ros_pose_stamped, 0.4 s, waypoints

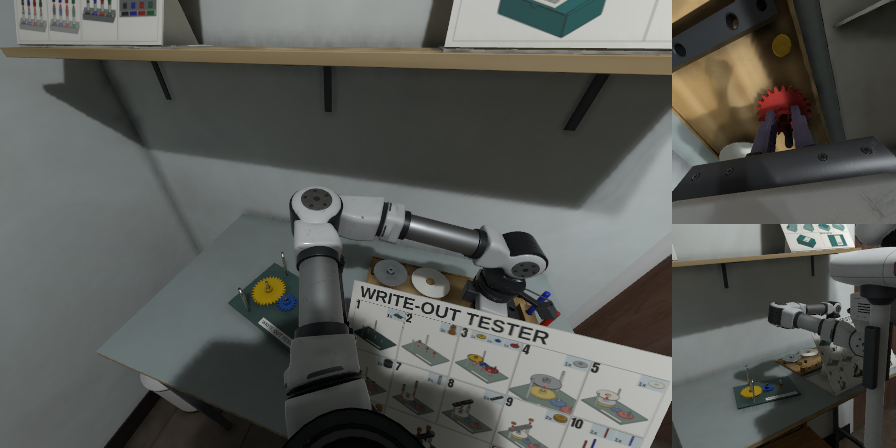R 588 -251 956, 0 0 -100, -96 27 0, 21. Base. Camera 255 15 1473, 77 14 -63, 17 -98 0
pose: {position: {x: 0.5875, y: -0.2510, z: 0.9557}, orientation: {x: -0.603, y: 0.798, z: -0.002, w: 0.001}}
gripper: {position: 0.0208}
base: {forward: 0.0000, left: 0.0000, turn_left: 0.000}

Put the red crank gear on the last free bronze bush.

pose: {position: {x: 0.5864, y: -0.2326, z: 1.0417}, orientation: {x: -0.640, y: 0.768, z: -0.003, w: 0.001}}
gripper: {position: 0.0000}
base: {forward: -0.0002, left: -0.0002, turn_left: 0.000}
